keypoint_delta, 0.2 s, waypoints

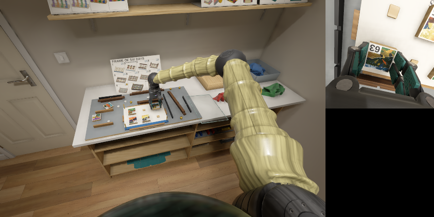R -56 742 800, 0 100 0, -97 0 -23, 57. Base. Head -24 44. Camera 1650, 0 70 72, 100 0 0

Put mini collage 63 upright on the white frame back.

R501505500490501499510501503 B500500500 E501500
